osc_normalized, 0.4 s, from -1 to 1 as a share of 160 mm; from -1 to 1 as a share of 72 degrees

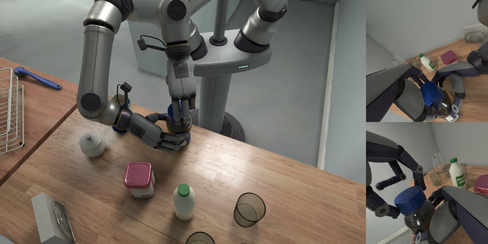R 511 -282 85, -35 77 -53, 92 38 -6, 67, tips 17 7 137, 26 92 138, 6 89 138, -15 84 134. L 507 -273 163, 0 1 -100, -100 -2 0, 59, tips 18 -17 137, 26 -92 138, 5 -92 137, -11 -30 87. Camera 928 -320 654, -61 8 -79, 16 99 -2

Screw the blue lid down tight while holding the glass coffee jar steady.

[0.000, 0.000, 0.000, 0.000, 0.000, 0.000, 0.01, 0.000, 0.000, 0.000, 0.000, -0.007, 0.001, 0.000, 0.000, 0.000, 0.000, 0.001, 0.001, 0.003, -0.002, -0.006, -0.003, 0.002, -0.552, 0.22, 0.014, -0.142, -0.054, -0.008, 0.098, -0.014, 0.000, 0.090, -0.024, 0.000, 0.006, -0.030]
